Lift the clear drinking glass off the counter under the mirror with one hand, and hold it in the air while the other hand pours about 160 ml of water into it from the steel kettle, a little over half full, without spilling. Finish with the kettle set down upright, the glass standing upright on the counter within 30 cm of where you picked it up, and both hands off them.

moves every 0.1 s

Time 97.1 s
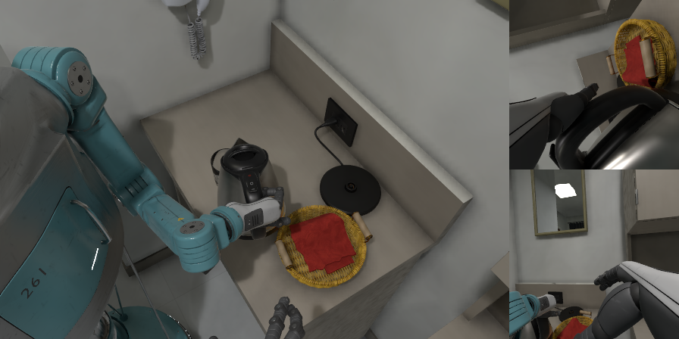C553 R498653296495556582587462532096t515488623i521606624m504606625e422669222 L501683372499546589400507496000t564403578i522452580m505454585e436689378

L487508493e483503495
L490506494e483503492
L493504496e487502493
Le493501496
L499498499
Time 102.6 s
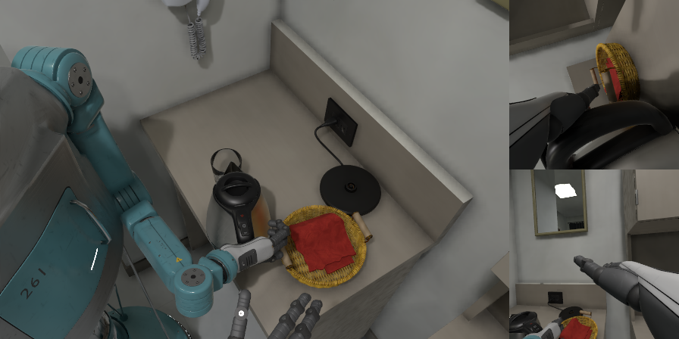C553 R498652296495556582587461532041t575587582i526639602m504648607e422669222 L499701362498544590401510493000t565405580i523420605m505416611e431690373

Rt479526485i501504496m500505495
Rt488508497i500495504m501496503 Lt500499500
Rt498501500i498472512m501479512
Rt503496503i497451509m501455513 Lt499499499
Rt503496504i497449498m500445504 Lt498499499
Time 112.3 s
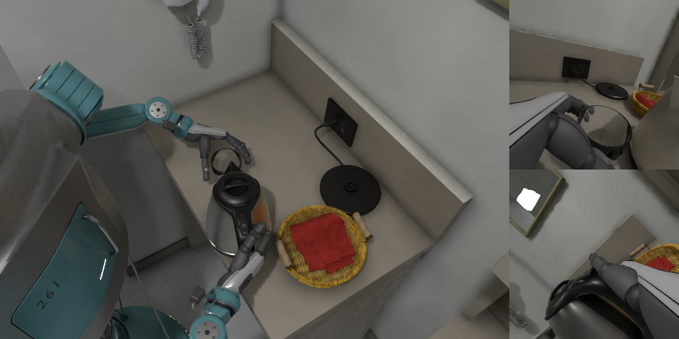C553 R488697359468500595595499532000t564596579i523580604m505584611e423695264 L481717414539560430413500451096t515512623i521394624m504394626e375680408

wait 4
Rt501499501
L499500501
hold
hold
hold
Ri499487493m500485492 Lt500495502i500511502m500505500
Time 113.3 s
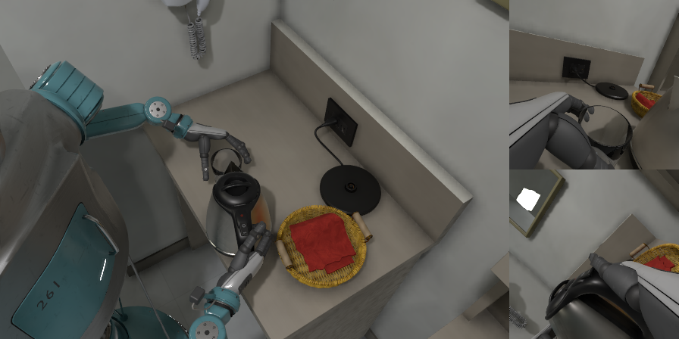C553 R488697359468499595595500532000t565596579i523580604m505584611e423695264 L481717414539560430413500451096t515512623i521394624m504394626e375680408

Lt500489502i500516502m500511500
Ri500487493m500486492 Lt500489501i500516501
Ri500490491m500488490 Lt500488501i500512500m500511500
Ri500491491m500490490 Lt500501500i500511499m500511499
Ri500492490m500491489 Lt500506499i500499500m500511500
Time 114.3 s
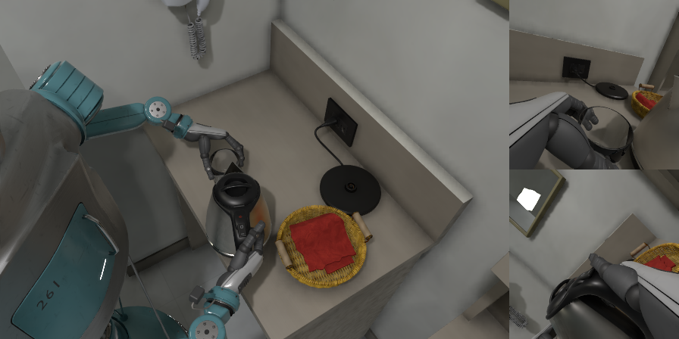C553 R488697359468499595595500532000t564596580i522560590m505551580e423695264 L481717414539560430413500451065t515497626i521416625m504417625e375680408

Rm500500499 Lt502471498i500523496m500508499
Ri500498497m500500498 Li499524496
Ri500497497m500499497 Li499524496
Ri500497496m500499497
Ri500497495m500499496
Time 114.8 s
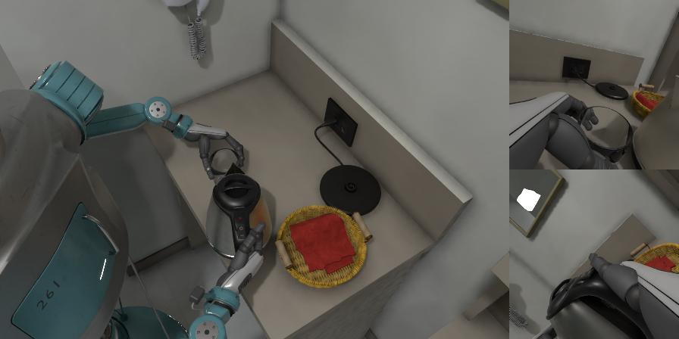C553 R488697359468499595595500532000t565596579i522556585m505550579e422695264 L481717414539560430413500451065t514497625i521417625m504417625e375680408

hold
Rm500499497
Rt500500501i500498497
Ri500498496m500499497
L500500500
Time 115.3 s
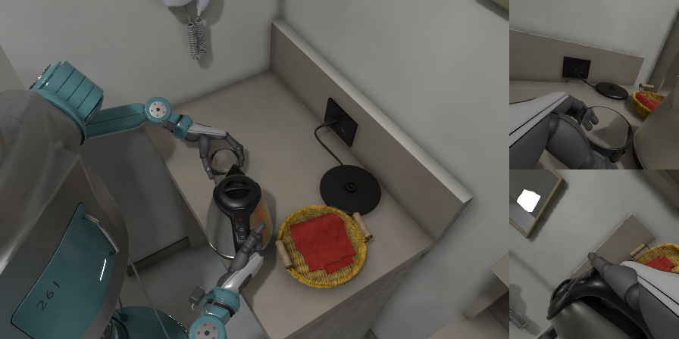C553 R488696359468499595595499532000t567595579i522554583m505549577e422695264 L481717414539560430413500451065t514497625i521417625m504417625e375680408

Ri500498496m500499496
R500498503500501500500i500498496
R501496506501503499500m500499495e501499501
R501493509502504499500i500498496e501499502
R501491511503505499500i500498496m500499495e499500505 Lt504472498
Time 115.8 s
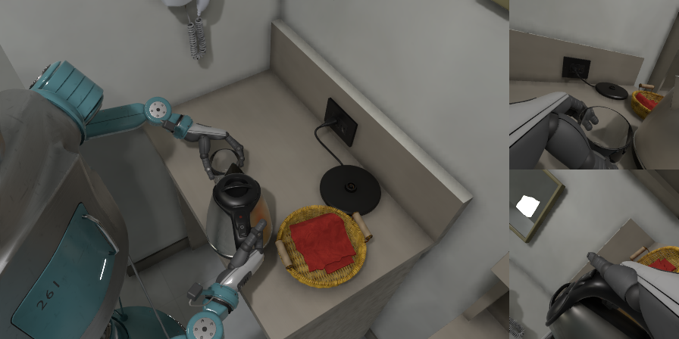C553 R489695361473497596596498526000t568595579i522553582m505548575e422695265 L481717414539560430413500451065t514497625i521417625m504417625e375680408

R502489512504505499500i500498496e498501508
R502488511504505499500m500499495e499501508
R503484509503504499500i500498495e504498502
R503478507503502499500e512494495 L499499500
R504468502502497499500t497501500m500500495e525488484 L500496500e498496505
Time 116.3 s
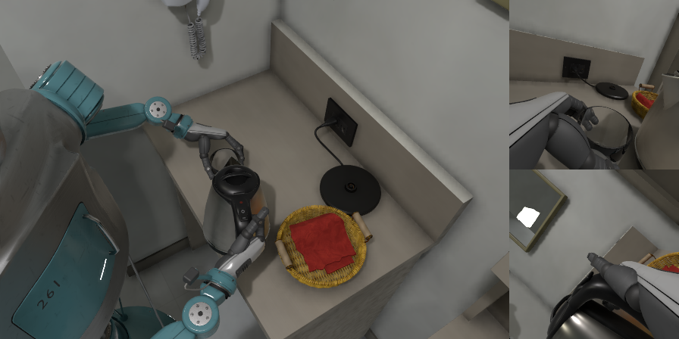C553 R491688366479493598598495520000t567595580i522550582m505546572e423694266 L481717414539560430413500451065t516497625i521417625m504418625e375680408

R504461498501493500500i500499494e534482478 L500493499e497492509
R506459495500491500500i500499494m500500496e536477477 L500489499e496490511
R505457496500490500500i500499493m500500496e534476483 L500487499e495490510
R508459494499492499500e531475486 L500485498500501500500e497492509
R513460491499494499500m501500495e528473488 L502484496e498494507
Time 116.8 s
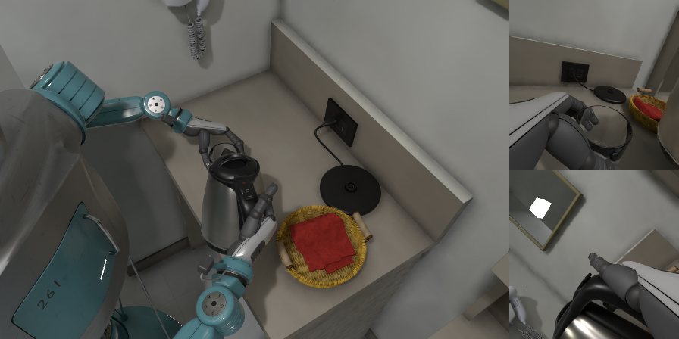C553 R494668363465496594593494535000t565595580i522547581m505546570e441683255 L481711414538560430413500451064t516497625i521418625m504418625e373676413

R524465486498498497500i500500493e526473490 L505482491500502499500e501497506
R533473482495502494500i501500493e522474491 L508483487500503499500t501471499i500522497e504503502
R540479479494505493500m500500495e519475491 L511483482500504500500e508506503
R543481477494508493500i500500493e517476493 L513484479500504500500
R543484477494509492500e514478495 L514484477500504500500
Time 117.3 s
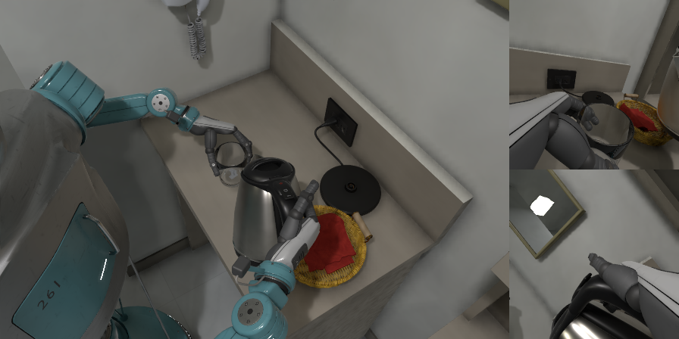C553 R513657353471510595595487530000t565595580i522546580m505544569e452669250 L487702405535560428410500457064t515497625i521418626m504418625e376677415

R542485478493509492500i500500493e513479497 L514484477500505500500
R538486480494508493500e512480499 L514484478500505500500
R532488483495507494500i501500493m500501495e510483500 L514485478500505500500
R522489488497505496500e507487501 L514484477500504499500
R513493493498503498500e505491501 L513484477499504499500
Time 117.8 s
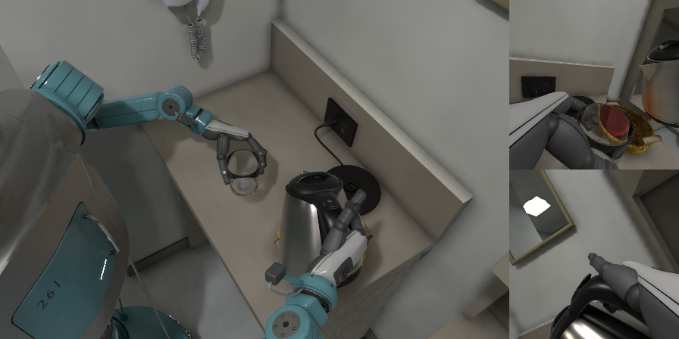C553 R530653344484521596596479521000t566595579i522545580m505544569e458660250 L494694393529560426407500464064t515497625i521418626m504418625e385680419

R506495496i500500492e503495500 L513484478500505500500
Re502498499 L514485478500505500500
L514485478500504500500
L512485479500504500500
L509488484500503499500
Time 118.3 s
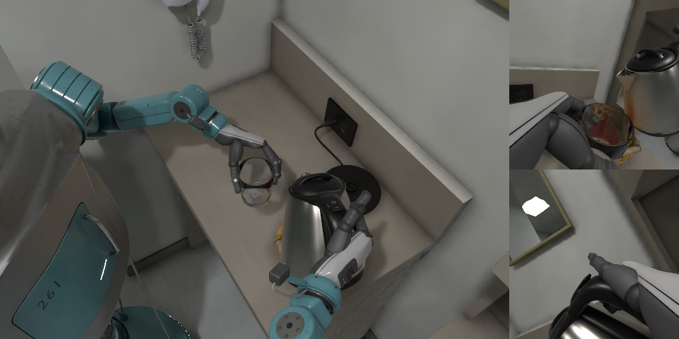C553 R532652344485522596596478520000t566595579i521544580m505544568e458660251 L501687381522560423404500472064t515497625i521418626m504418625e398684423

R499498500499500500500 L506492490500502499500
L502495495
hold
L499499500
hold
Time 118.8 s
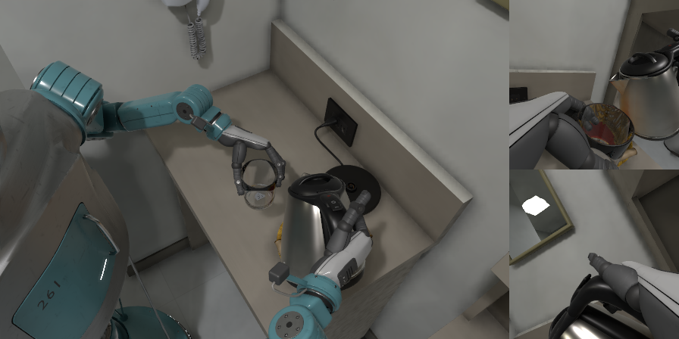C553 R532653344485522596596478520000t566595579i521544580m505544568e458659250 L502685379522560423404500473064t515497625i521418626m504418625e402685424

hold
hold
hold
R499496499 L499499499t503471498i499521496
hold
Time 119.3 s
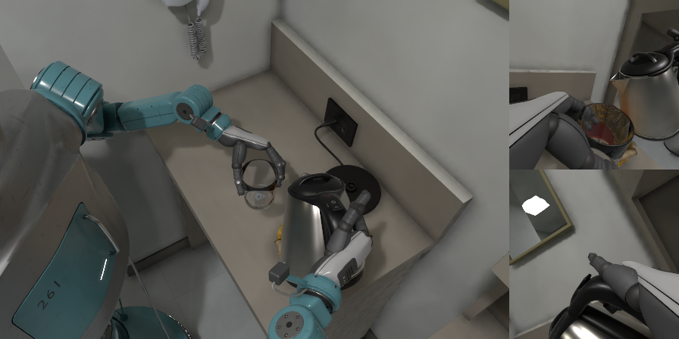C553 R532652344485522596596479520000t566595579i521544580m505544568e458659250 L502685379522560423404500473064t515497625i521418626m504418625e402685424

hold
hold
R496496500499498499500
R493494501498496499500
R489492502497494499500 L498499500
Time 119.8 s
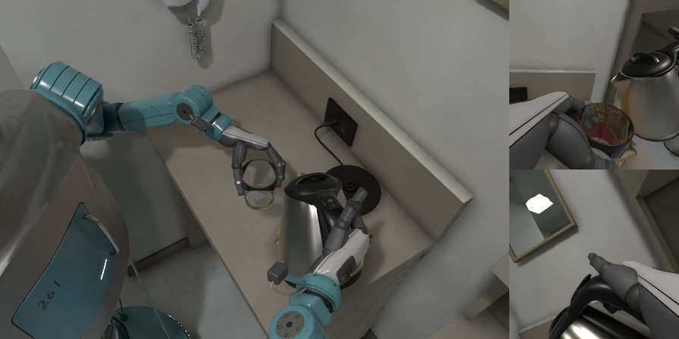C553 R530652344481524595595478524000t566595579i521544580m505544568e458659250 L502685379522560423404500473064t515497625i521418625m504418625e402685424

R486490503496492499500
R484490503496491499500
R484490504495490498500
R485491505494491498500
R486491506494492498500
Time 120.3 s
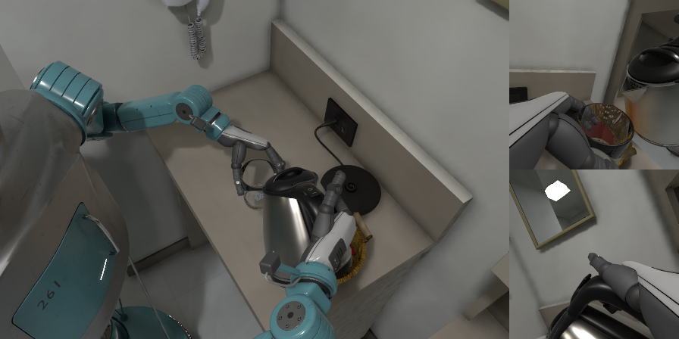C553 R521648347467533589589478541000t566595579i521544580m505544568e460655250 L502685379522560423404500473064t515497625i521418625m504418625e402685424

R488494509493495497500
R491495511492498496500
R493496509493500496500
R496496506495500497500
R498497502e502491498
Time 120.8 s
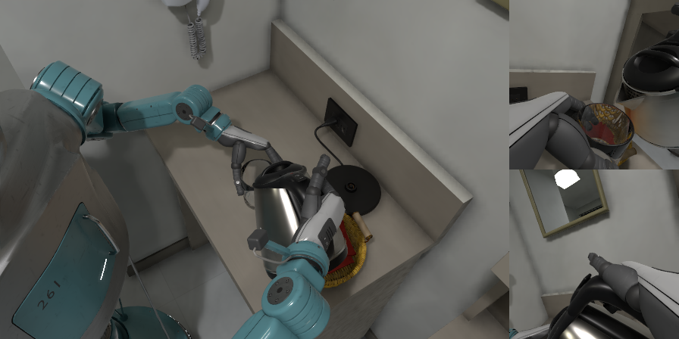C553 R518648351467543584586478546000t566595579i521544580m505544568e462650250 L502685379522560423404500473064t515497625i521418625m504418625e402685424

R499497500e502493498
hold
hold
hold
R496495500497500499500
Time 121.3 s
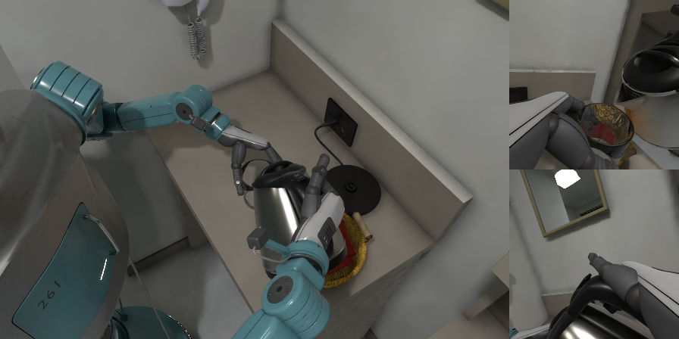C553 R517648351467543584586478546000t566595579i521544580m505544568e463649250 L502685379522560423404500473064t515497625i521418625m504418625e402685424

R494493501495501498500
R495491502494501498500m501501495
R496493502493500497500
R498493503493500497500
R498494503494500497500
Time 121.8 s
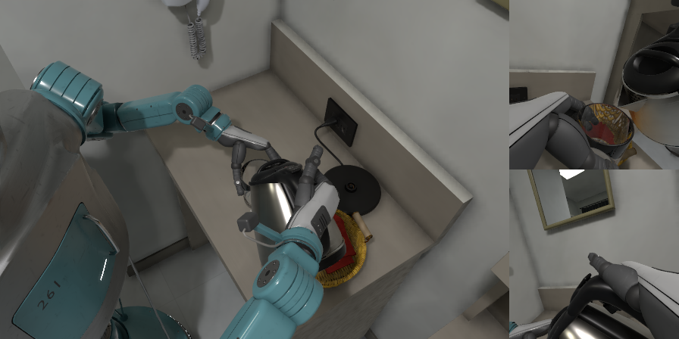C553 R516646353469552579586479547000t566595579i521544579m505543568e464643249 L502685379522560423404500473064t515497625i521418625m504418625e402685424

R497493503495500497500
R497493503495500497500
R498493502495500498500
R498494501495500498500
R499494501495500498500
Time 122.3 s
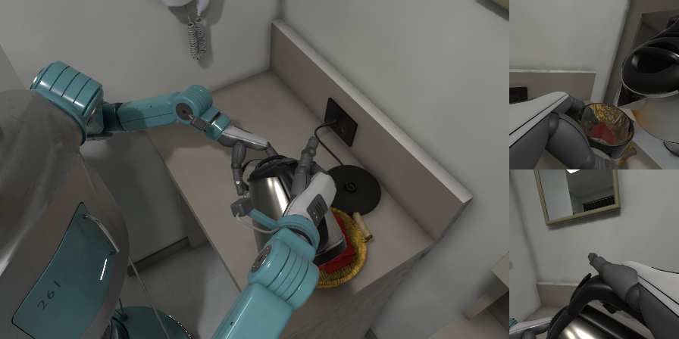C553 R515645355471558576585479549000t566595579i521544579m505543569e465638249 L502685379522560423404500473064t515497625i521418625m504418625e402685424

R499495501
R499495500497500499500
hold
hold
hold
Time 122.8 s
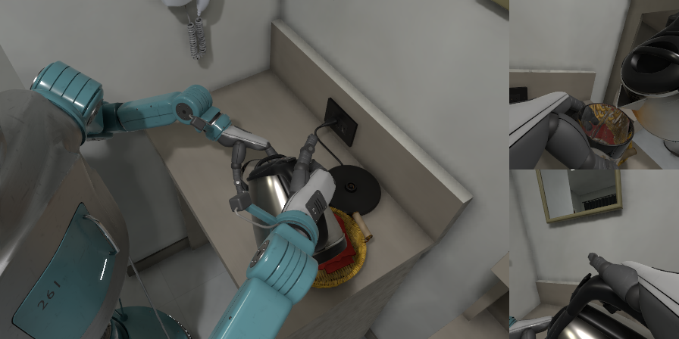C553 R514645355471560575585480549000t566595579i521544579m505543569e465636250 L502685379522560423404500473064t515497625i521418625m504418625e402685424

hold
hold
hold
R499496500497500499500
R499495501
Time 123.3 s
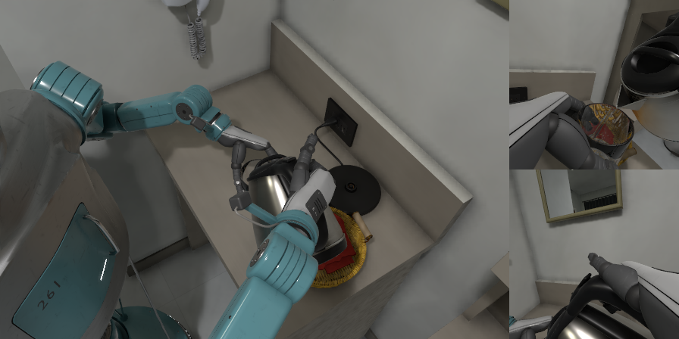C553 R514645355471561574585480549000t566595579i521544579m505543569e466636250 L502685379522560423404500473064t515497625i521418625m504418625e402685424

R499494501497500498500
R499495500496500498500
R498495500496500498500
R498495501496500498500
R499495501
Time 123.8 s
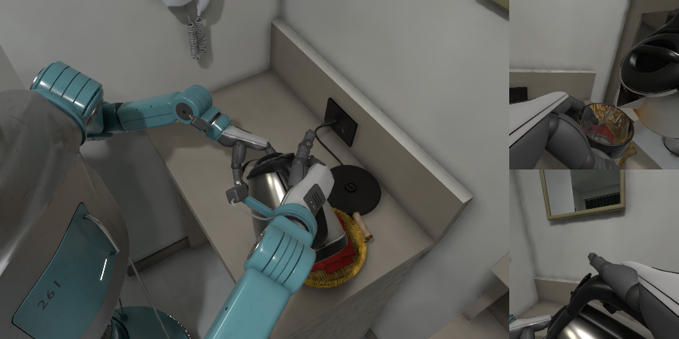C553 R514644356473563572584480550000t566595579i521544579m505543569e466634250 L502685379522560423404500473064t515497625i521418625m504418625e402685424

R499495501497500499500
R499495501496500498500
R498495500496500498500
R499495500
R499496499497500499500
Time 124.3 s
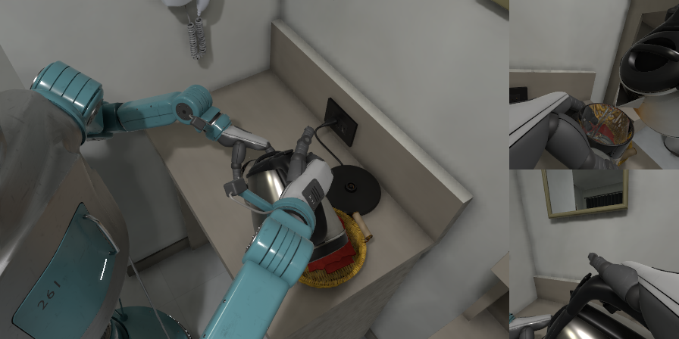C553 R514643357473566571584480550000t566595579i521544579m505543569e466632251 L502685379522560423404500473064t515497625i521418625m504418625e402685424

hold
R499496499497500499500
R499496499497500499500
hold
Ri501500493m500501494
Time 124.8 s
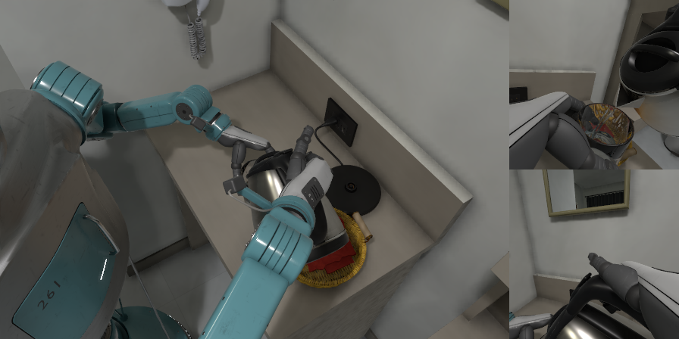C553 R514643357474567569584480551000t566595579i521544579m505543569e466631251 L502685379522560423404500473064t515497625i521418625m504418625e402685424

hold
hold
R500496499497500499500
Ri500500493
R499496500
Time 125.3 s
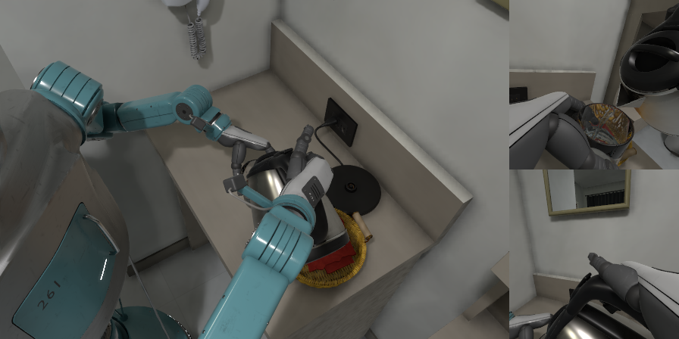C553 R514643357474568569584481551000t566595579i522544578m505543569e466630252 L502685379522560423404500473064t515497625i521418625m504418625e402685424

R499496500497500499500
R499495500
R499495500497500498500i501500493
hold
hold
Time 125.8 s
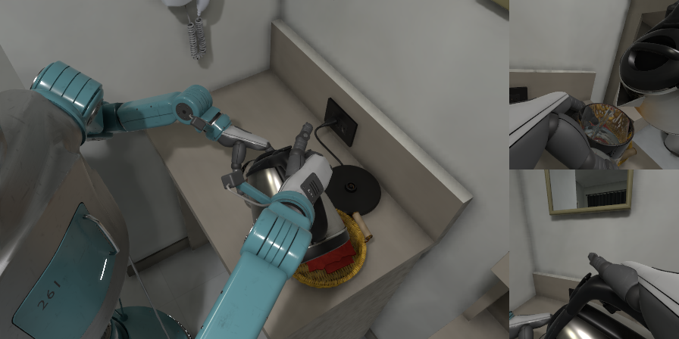C553 R514642357475569568584480551000t566595579i522544578m505543569e467629252 L502685379522560423404500473064t515497625i521418625m504418625e402685424

R499497499
hold
hold
hold
hold
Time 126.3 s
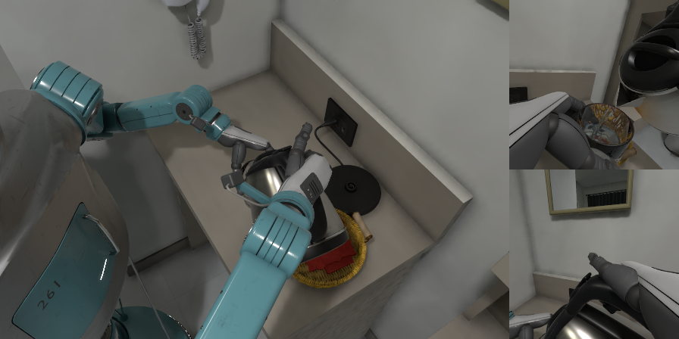C553 R513643357475569568584480551000t566595579i522544578m505543569e467629252 L502685379522560423404500473064t515497625i521418625m504418625e402685424

R499496499497500499500
hold
R499496500 Lt502469497i500523496m500509498
hold
R499496500497500499500
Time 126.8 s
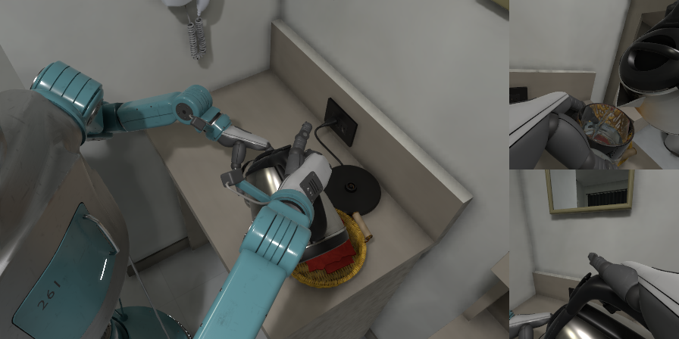C553 R513642358475570567584481551000t566595579i522544578m505543569e467629252 L502685379522560423404500473064t514497625i521418625m504418625e402685424

hold
R500497498499500500500
R501500495502500501500e498506495
R503503491506500503500e497515492
R504505489509500505500e496521491
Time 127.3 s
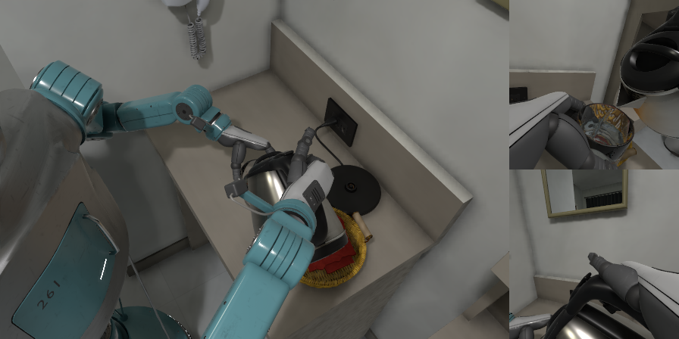C553 R514644356473564572584480550000t566595579i522543578m505543569e466632251 L502685379522560423404500473064t514497625i521418625m504418625e402685424

R505506487511500506500e495526492
R506506486511500506500e493528493
R507504484512500506500e492528494
R507502483512499506500e491527497
R508500480512499506500e491523497
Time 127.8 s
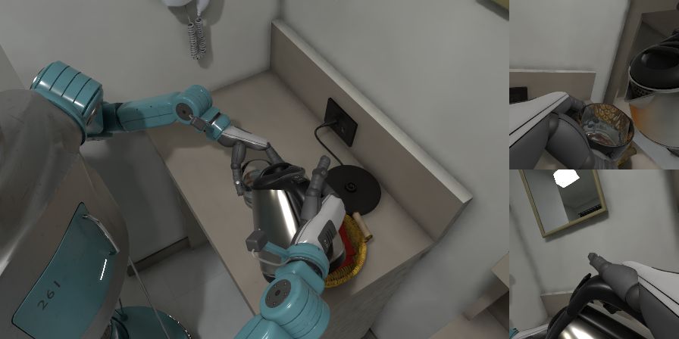C553 R518647348466542584587479545000t566595579i522543578m505543568e462648248 L502685379522560423404500473064t514497625i521418625m504418625e402685424

R509499479511500506500i500500492e492520498
R508498482509500505500e493514498
R505498487506500503500e496508499
R502497493e498502499
Re500499499
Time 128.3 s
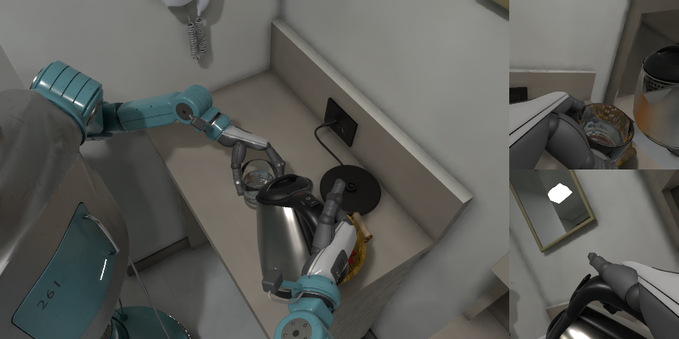C553 R521647341464529589588478542000t567595579i521542578m505543568e459656248 L502685379522560423404501473064t514497625i521418625m504418625e402685424

R499497500500499500500e501497500
Rm500501495e501497500
R499497500500500501500
hold
hold
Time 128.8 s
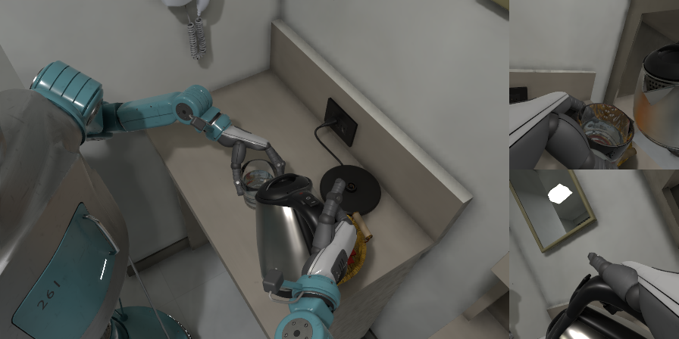C553 R521647342464528589588478542000t567595579i521542578m505542568e459656248 L502685379522560423404500473064t514497625i521418625m504418625e402685424

hold
Ri501501492
R499497499500500500500
hold
Rm501501495
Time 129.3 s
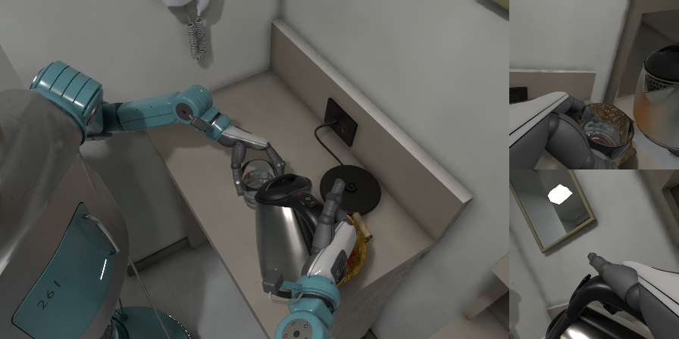C553 R521647341464527589588478542000t567595579i521542578m505542567e459656248 L502685379522560423404500473064t514497625i521418625m504418625e402685424

hold
hold
hold
Ri501501492m500502495
L500500501
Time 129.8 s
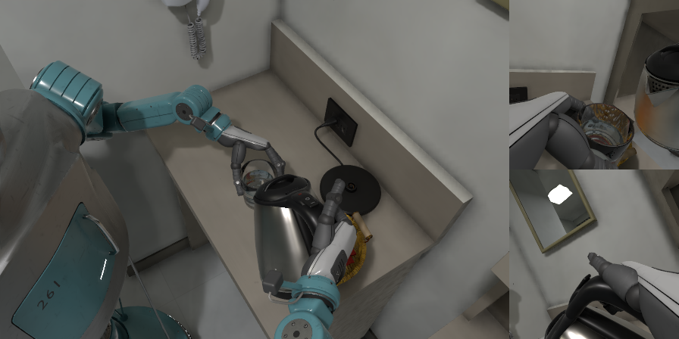C553 R521647341464527589588478542000t567595579i521542577m505542567e459656248 L502685379522560423404500473064t514497625i521418625m504418625e402685424

Rm500502494 L501501503500501501500
L503503507
L505506512500501500500
Ri501501492 L507508517501502499500
L509511521501502500500
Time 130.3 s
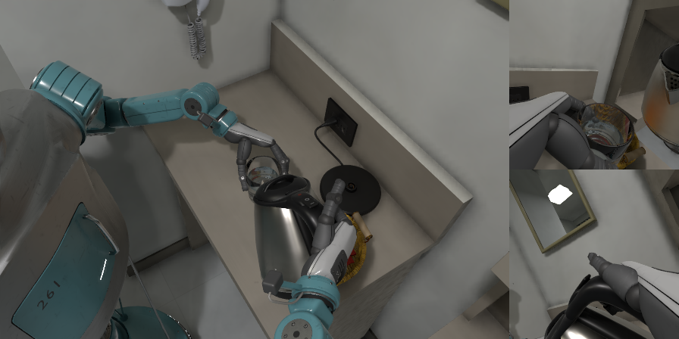C553 R521647341464527589588478542000t567595579i521541577m505542567e459656248 L505689385519561423403500476064t514497625i521418625m504418625e403684426

R498498501500501501500 L510513523501502500500
R496500503501502501500e498502496 L511513524501503500500
R492503508503505501500e495508495 L511513524501503500500
R487506513506508502500e490515493 L511513524501502500500
R481508518508510502500i501501492e488518492 L511513524501502500500
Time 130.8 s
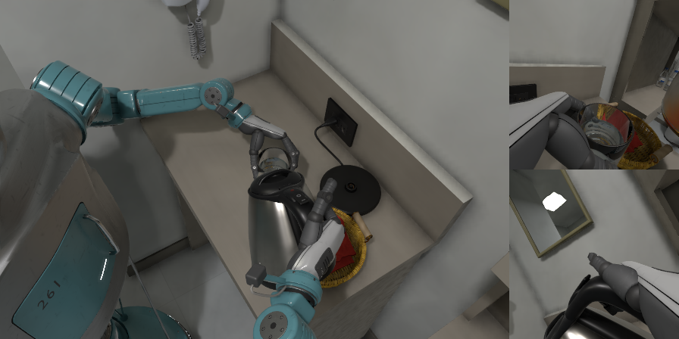C553 R517649346472521594592477533000t566595579i521541577m505542567e457660246 L511697397515562423402500481064t514497625i521418625m504418625e408681431

R479509520510512502500e490514491 L511513524500502500500
R479509521510513502500e497500490 L510513523501502500500
R479506520510511502500e509477489 L509512520501502500500
R479505518511510501500i501501491e514471496 L507513517501502500500
R483512518510514503500e510486508 L507514515
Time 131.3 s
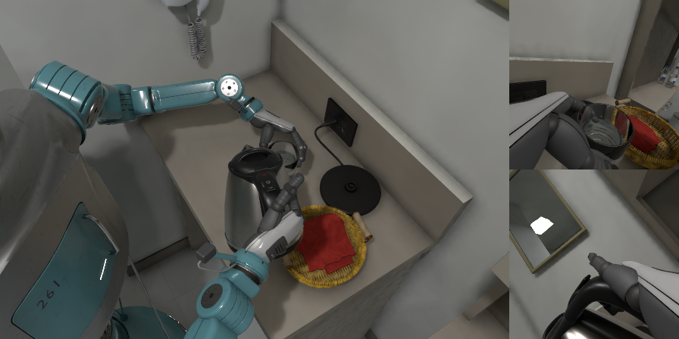C553 R507654357491503600597476509000t566595579i521540577m504541566e457658243 L516704408512563423401500485064t514497625i521418625m504418625e415680433

R481516519510514503500m501502495e501509519 L506516513500501501500
R480516522511512503500m501502495e492526527 L504516509
R480520522510511502500e486534530 L502516507
R482522518508508501500e483532528 L501517505501500500500
R486523514507506501500e484527524 L502516504
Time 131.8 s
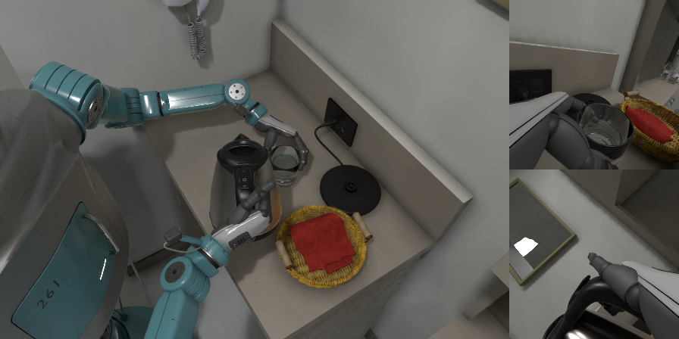C553 R498665368511487599597479487000t566595579i521539576m505541566e452670255 L519714413511563423401500486064t514497625i522418625m504418625e419682431

R489524511506503501500e482524520 L501512502
R490525510505501501500e479525518 L500509501
R491524508504501501500e478523517 L499506500
R492523507504501501500e481519516 L499504500
R494517505e486513512 L500501500
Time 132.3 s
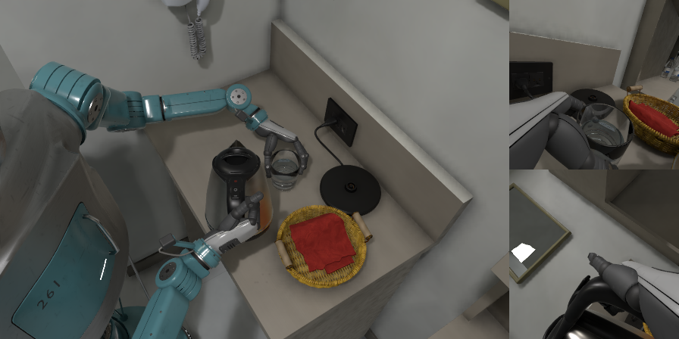C553 R494679372513481597596480483000t566595579i521539576m505541566e442682264 L519718413511563423401500486064t514497625i522418625m504418625e420683429

R496509504503500501500e491508509
R498502502
hold
hold
hold
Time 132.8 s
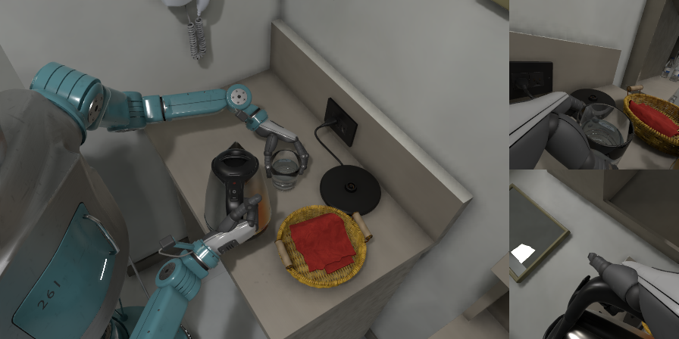C553 R493681373513480597597480483000t566595579i521539576m505541566e440684266 L519718413511563423401500486064t514497625i522418625m504418625e420684429

R500501500502501500500 L499499500t502471498i499521497
R501506501502501501500e494504506 L499500500t501487500i500510499m500504499
R502509501502501501500e492505507 Lt500501500i500499500m500499500
R501508500503501501500e494504507
R501508498502501502500e495503503 Lt500501500i500498500m500498500
